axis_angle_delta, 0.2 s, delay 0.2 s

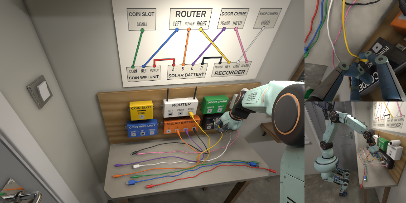R 541 -246 885, 30 -5 -95, 95 1 30, 29, tips 0 28 100, 17 9 146, -17 10 146. Base. Head -8 34. Camera 70 198 1428, 82 -11 -56, -13 -99 0

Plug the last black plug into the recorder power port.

position: -2.3 4.4 5.7; rotation: 0.25 0.21 0.94 9.1; gripper: 2.9; thumb: 0.0 0.0 0.2; index: 0.0 0.0 0.0; middle: 0.0 -0.1 0.0
base: 0.0 0.0 0.0
head: 0.1 0.1
